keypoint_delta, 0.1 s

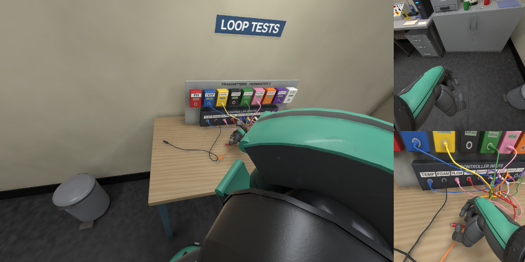R 222 520 553, -49 85 18, 34 0 94, 10, tips 17 29 106, 18 65 107, 7 44 74, -10 40 65, -22 40 59. L -564 381 -171, -13 89 43, 79 -17 59, 10, tips 18 -29 106, 18 -65 108, 6 -44 74, -10 -41 66, -22 -39 60. Base. Head -52 37. Camera 558, 4 64 77, 100 -6 0

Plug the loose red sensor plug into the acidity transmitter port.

R499507504501501506499501497t500500501i500500501m500500501r500500501l500500500 L500500500504500503496501497t500500501i500500500m500501500r500500499l500500500 B500500500 E501500
